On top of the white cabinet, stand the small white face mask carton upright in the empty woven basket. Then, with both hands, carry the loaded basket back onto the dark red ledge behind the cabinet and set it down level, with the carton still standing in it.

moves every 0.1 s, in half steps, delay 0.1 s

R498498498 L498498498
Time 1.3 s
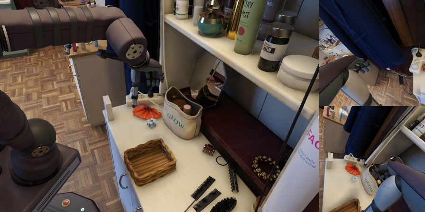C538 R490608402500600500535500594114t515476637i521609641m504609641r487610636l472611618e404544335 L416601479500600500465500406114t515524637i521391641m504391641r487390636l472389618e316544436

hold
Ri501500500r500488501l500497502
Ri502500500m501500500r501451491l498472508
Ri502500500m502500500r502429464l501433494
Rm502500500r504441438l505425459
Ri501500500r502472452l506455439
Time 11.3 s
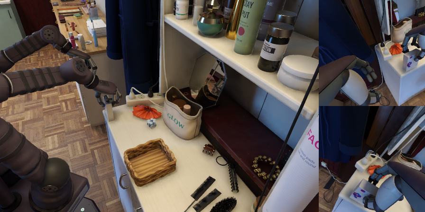C538 R445660456496600509592500539024t515520640i524558641m506560641r491532570l478532563e378591359 L411649496512595471407500462032t515481640i524434640m506434641r491467570l478468563e303638482

Rt500502500i499497499m500499500
Rt501508498i499495498m500498498r500500499l500500499
Rt501514497i499493498m500497498r500500496l500500497
Rt501516496i499492497m500495497
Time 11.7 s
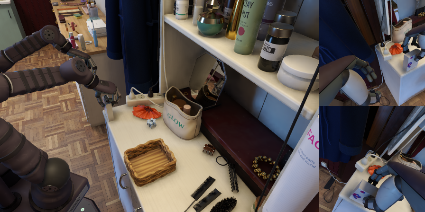C538 R445660456496600509592500539022t515520640i524557641m506558640r491532570l478532562e378591359 L411649496512595471407500462032t515481640i524434640m506434641r491467570l478468563e303638482

R502498498m500494497r500500496l500500497
R502486498t502514497r500501496l500501497
R502470498l500501497 L501498496
R502444498i498492497r500501497l500501497 L505498485502500498500
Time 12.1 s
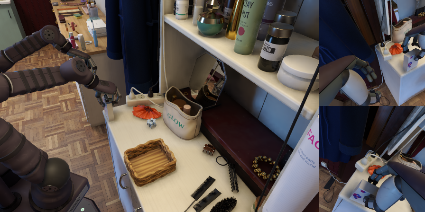C538 R446659456496600509592500539021t514522639i525557641m507558640r491533564l478532558e379591358 L411649496512595471407500462032t515481640i524434640m506434641r491467570l478468563e303638482

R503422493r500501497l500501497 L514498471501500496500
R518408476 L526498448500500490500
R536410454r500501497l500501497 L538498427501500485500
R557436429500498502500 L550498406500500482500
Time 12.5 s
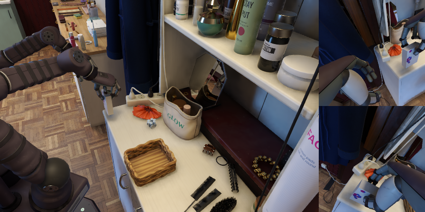C538 R446648454496599509592500539021t514522639i524557641m507558640r491534561l478533555e381591356 L414649492514595472407502462032t515481640i524434640m506434641r491467570l478468563e302638482

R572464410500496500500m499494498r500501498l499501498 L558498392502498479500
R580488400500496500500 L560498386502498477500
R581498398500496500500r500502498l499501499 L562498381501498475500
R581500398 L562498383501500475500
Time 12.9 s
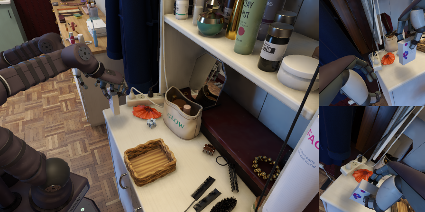C538 R458640441496599510591500540021t515522639i524557641m506558640r491535559l477535552e384592347 L424649474525593473409514462032t515481640i524434640m506434641r491467570l478468563e302637481

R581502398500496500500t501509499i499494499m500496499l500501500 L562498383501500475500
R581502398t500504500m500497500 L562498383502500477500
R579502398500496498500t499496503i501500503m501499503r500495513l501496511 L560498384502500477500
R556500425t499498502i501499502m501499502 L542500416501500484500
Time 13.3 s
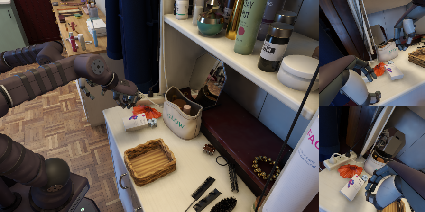C538 R474640421495599510590500543000t516536637i523548639m506551638r491537557l477536552e387593339 L437649452540588474412529462032t515482640i524434640m506434641r491467570l478468563e308630479

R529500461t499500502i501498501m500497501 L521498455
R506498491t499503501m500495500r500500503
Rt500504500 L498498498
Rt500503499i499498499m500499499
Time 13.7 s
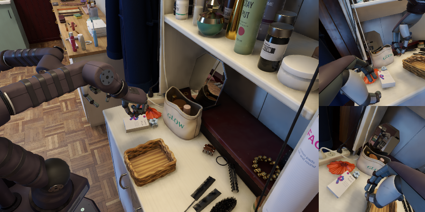C538 R480640414495599510590500544000t515535640i524546641m506548640r491532570l478531562e388593337 L442649444545586474414534462032t515482640i524434640m506434641r491467570l478468563e309627477

Rt501508497i499495498m500497498r500501498l500501498 L500498498
Rt501505499i499500500
Rt500490503i501517504m499492492
Rt499464504i499540505m498486470
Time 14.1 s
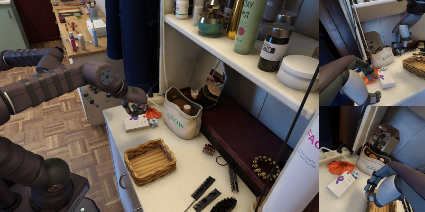C538 R480640414496599510590500544000t515537639i524546640m507546640r491533569l478532561e388593338 L442649443545585474414534462032t515482640i524434640m506434641r491467570l478468563e309627477

Rt497450500i497552501m499488453r500499501l500499501
Rt500452495i492543497m501497454r500499502l500499502
Ri493525496m502501475
Rt502487496i495511497
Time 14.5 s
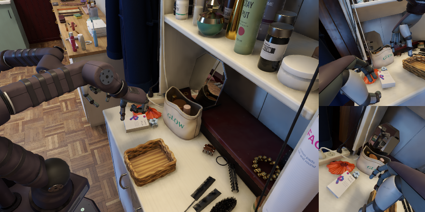C538 R480640414496599510590500544062t513489641i520599644m505532592r491532569l478531562e388593338 L442649443545585474414534462032t515482640i524434640m506434641r491467570l478468563e309627477

Rm500502496
Ri499501499m500502497
Rt500508502i500494500
R500502502502494500500t500519502i500488500
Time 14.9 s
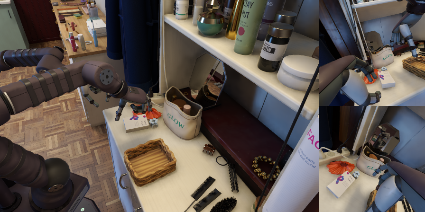C538 R480640414496599510590500544081t515476637i515609641m506535580r491532570l478531562e388593338 L442649443545585474414534462032t515482640i524434640m506434641r491467570l478468563e309627477

R501504506502488498500i500488500
R502510512502480498500i500488500
R504512518503472495500i500495500
R507518523505464495500t500504501i500496500m500500499r500500499
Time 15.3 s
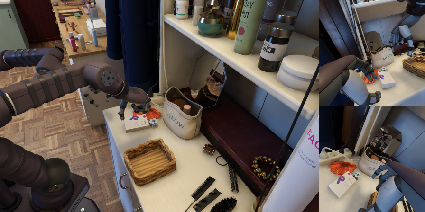C538 R480641415496599510587499549056t515495639i516595641m507535580r491532570l478531562e390594336 L442649444545585474414534462032t515482640i524434640m506434641r491467570l478468563e309627477

R508518527505458495500t500501500i500496500m500500499r500501500
R508520529505456495500t500504501i500495500
R506520529505456493500t500498500i500497500m500500501r500500501
R506520529505456493500
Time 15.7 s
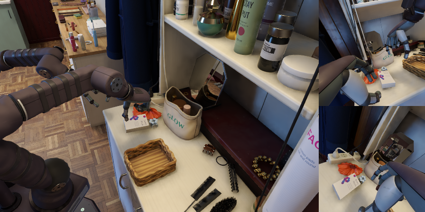C538 R482645421496599512571494571049t515498640i516588641m507535579r491533570l478531562e402594330 L442649443545585474414534462032t515482640i524434640m506434641r491467570l478468563e309627477

R508520527505456493500
R508522529505454495500
R508520529507454493500
R506520529507456493500
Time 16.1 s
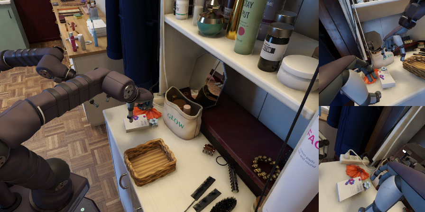C538 R483649426496599513548490587051t515495640i516588641m507535580r491532571l478531562e414595327 L442649443545585474414534462032t515482640i524434640m506434641r491467570l478468563e309627477

R506520529507456493500
R508520529505456495500
R508520529505456495500
R508520529505456495500
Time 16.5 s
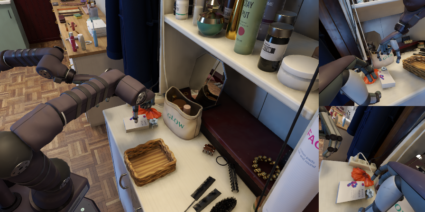C538 R485652431497599516525486596051t515495640i516588641m507535580r491532571l478531562e423596327 L442649443545585474414534462032t515482640i524434640m506434641r491467570l478468563e309627477

R506520529505454493500
R508520529505454493500
R506520529505456493500
R505518525505460495500
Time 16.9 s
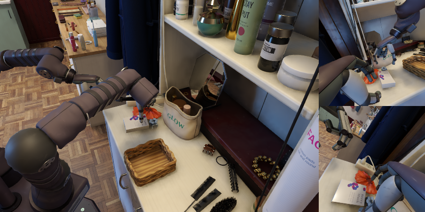C538 R486656436496598517498483598051t515495640i516588641m507535580r491532571l478531562e435597331 L442649444545585474414534462032t515482640i524434640m506434641r491467570l478468563e309627477

R505514524505464495500
R504510518503472495500
R502506512504482497500
R501502504502490498500
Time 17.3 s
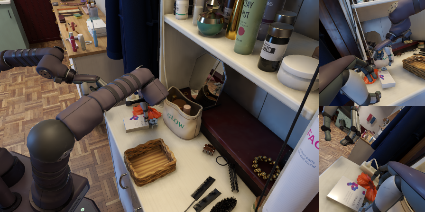C538 R488659441494598519475480595051t515495640i516588641m507535580r491532571l478531562e442597339 L442649444545585474414534462032t515482640i524434640m506434641r491467570l478468563e309627477

hold
hold
R498500498
hold
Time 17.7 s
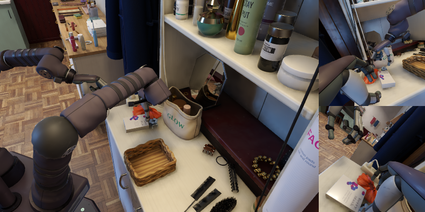C538 R488660442495598519470480593051t515495640i516588641m507535580r491532571l478531562e443596340 L442649443545585474414534462032t515482640i524434640m506434641r491467570l478468563e309627477

R498502498
R497512496
R496526493502500502500
R496540491504498501500
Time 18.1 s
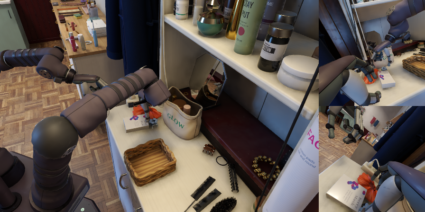C538 R488661442494598519471480593051t515495640i516588641m507535580r491532571l478531562e443596340 L442649443545585474414534462032t515482640i524434640m506434641r491467570l478468563e309627477

R494548493
R495550497
R495546503t500504500i500495500
R495538505
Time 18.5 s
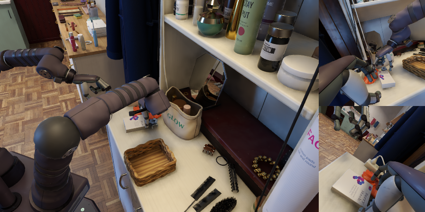C538 R487670441494598521470478593051t515495640i516588641m507535580r491532571l478531562e444597341 L442649443545585474414534462032t515482640i524434640m506434641r491467570l478468563e309627477

R495530505t500504500i500495500
R496518503t500504500i500495500
Ri500495500
Rt500503500i500495500
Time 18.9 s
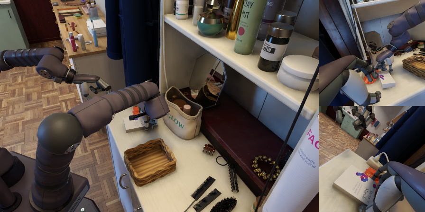C538 R487675442494598521470478593043t515500640i516581641m507535580r491532571l478531562e445596343 L442649444545585474414534462032t515482640i524434640m506434641r491467570l478468563e309627477

Rt500501500i500497500m500500499r500500499
Rt500502500m500500496r500500496l500501498
Rt500504500i500496499l500501497
Rm500500496r500500496
Rm500500496r500501497l500501497
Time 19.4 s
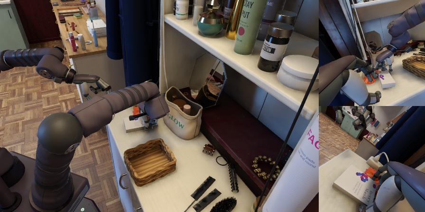C538 R487675442494598521470478593042t515501640i515580641m507535577r491532567l478532560e445596343 L442649443545585474414534462032t515482640i524434640m506434641r491467570l478468563e309627477

hold
Ri500496500r500501498
Rl500500499
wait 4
R496498501
hold
